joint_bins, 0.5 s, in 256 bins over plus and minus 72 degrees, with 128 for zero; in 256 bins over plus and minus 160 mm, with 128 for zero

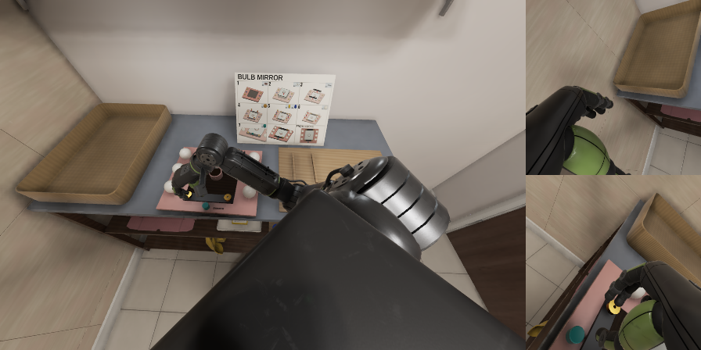R joints 21 16 -22 116 36 -90 -10, 436 -79 105, 0 1 -100, 68 73 1, 35, tips 15 22 125, 24 72 125, 6 73 125, -10 40 66, -21 39 60. L joints 114 62 -73 111 86 -97 48, 441 274 450, 0 0 -100, -100 0 0, 96, tips 15 12 123, 21 -106 124, 4 -106 125, -13 -107 122, -28 -104 102. Torso joints 462. Base. Head -44 55. Camera 73 -49 620, 41 -40 -82, -69 -72 0

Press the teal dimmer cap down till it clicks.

143 130 138 134 137 108 137 187 128 121 128 128 135 128 128 135 128 128 128 128 128 128 128 128 128 128 128 128 128 128 255 128 128 128 128 128 128 128 128 128 128 128 128 128 128 128 128 128 128 128 128 128
